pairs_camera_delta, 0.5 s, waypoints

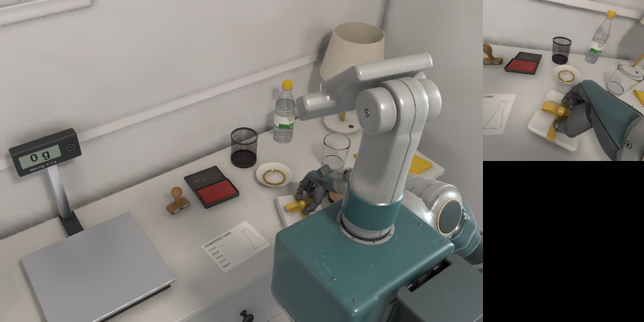R 165 113 1275, -45 74 49, -25 -63 73, 24, tips 15 19 124, 15 74 126, 6 44 74, -10 40 66, -21 39 60. Camera 965, 2 -76 -65

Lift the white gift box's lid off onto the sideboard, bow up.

position x=+1 y=+4 z=+2 grip=-1 thumb thumb_x=+0 thumb_y=+0 thumb_z=+0 index index_x=+0 index_y=+0 index_z=+0 middle middle_x=+0 middle_y=+0 middle_z=-1 ring ring_x=+0 ring_y=+0 ring_z=+0 little little_x=+0 little_y=+0 little_z=-1
